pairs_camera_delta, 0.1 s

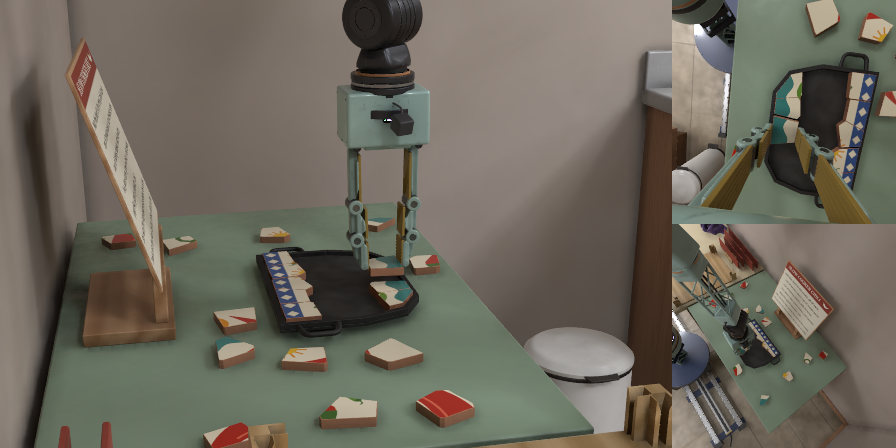R 69 37 1457, 1 95 30, -98 7 -17, 47. Base. Camera 539, -1 -95 -30

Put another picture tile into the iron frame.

position x=+0 y=+2 z=+1 rotation rx=+0.0 ry=+0.0 rz=+0.1 grip=-3 | base forward=+0 left=+0 turn_left=+0.0
